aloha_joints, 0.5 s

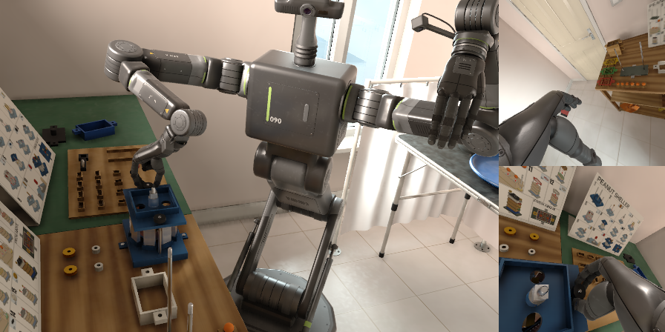R joints 109 46 -113 122 75 -107 150, 402 -274 133, 0 -1 -100, 21 -98 1, 20, tips 13 28 124, 25 63 125, 7 62 125, -10 42 56, -22 41 51. L joints 111 61 -47 91 80 -115 24, 420 396 477, 0 0 -100, -100 0 0, 96, tips 15 12 123, 21 -106 124, 4 -106 125, -13 -107 122, -28 -104 102. Torso joints 273. Base. Camera 1345 381 816, -82 -32 -47, -40 91 8
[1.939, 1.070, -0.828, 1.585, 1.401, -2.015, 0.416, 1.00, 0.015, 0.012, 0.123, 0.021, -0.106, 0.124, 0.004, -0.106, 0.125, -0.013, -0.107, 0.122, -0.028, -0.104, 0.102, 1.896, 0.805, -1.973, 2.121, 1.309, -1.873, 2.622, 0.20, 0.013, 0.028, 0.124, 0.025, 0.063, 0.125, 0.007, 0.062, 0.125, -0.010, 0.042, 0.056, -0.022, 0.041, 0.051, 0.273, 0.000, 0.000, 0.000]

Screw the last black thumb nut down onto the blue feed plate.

[1.939, 1.071, -0.828, 1.585, 1.401, -2.015, 0.416, 1.00, 0.015, 0.012, 0.123, 0.021, -0.106, 0.124, 0.004, -0.106, 0.125, -0.013, -0.107, 0.122, -0.028, -0.104, 0.102, 1.897, 0.806, -1.972, 2.119, 1.309, -1.872, 2.620, 0.35, 0.014, 0.019, 0.124, 0.025, 0.072, 0.126, 0.006, 0.073, 0.126, -0.009, 0.040, 0.059, -0.021, 0.040, 0.054, 0.273, 0.000, 0.000, 0.000]
